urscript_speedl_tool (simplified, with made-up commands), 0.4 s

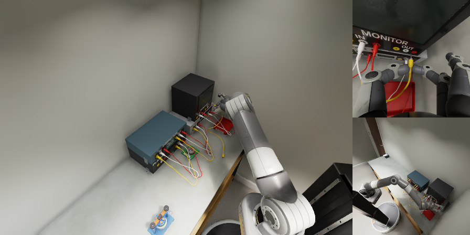R 304 839 1072, -40 65 65, 60 -36 72, 4, tips 0 -16 159, 30 94 176, 0 11 161, -30 94 176. Base. Camera 1017, 0 67 75, 100 1 0

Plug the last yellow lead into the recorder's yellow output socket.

speedl(in_tool([-0.140, -0.070, 0.163, -0.01, -0.18, 0.14]), a=5)
rq_move(255)
set_thumb([0.000, 0.000, 0.000])
set_index([0.000, 0.000, 0.000])
set_middle([0.000, 0.000, 0.000])
set_ring([0.000, 0.000, 0.000])
set_base([0.000, 0.000, 0.000])
